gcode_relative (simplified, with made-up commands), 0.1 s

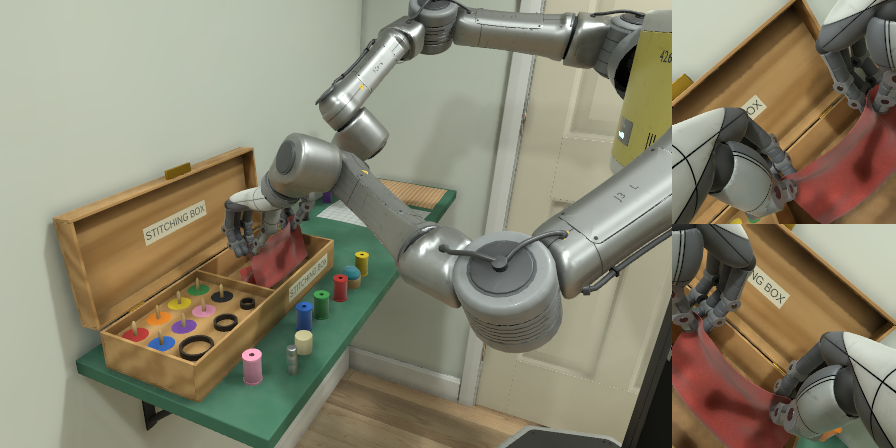R 721 -21 105, 14 -1 -99, 99 -6 14, 0, tips 18 48 133, 25 60 136, 6 58 135, -11 53 131. L 758 112 109, 13 -6 -99, -88 46 -14, 0, tips 18 -48 132, 24 -63 135, 6 -59 135, -11 -58 131. Base. Camera 490 875 498, 14 -91 -39, -99 -17 3

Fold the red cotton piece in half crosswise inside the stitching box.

T1 G91 G1 X1.7 Y-0.3 Z11.5
T2 G91 G1 X1.7 Y-1.5 Z11.2
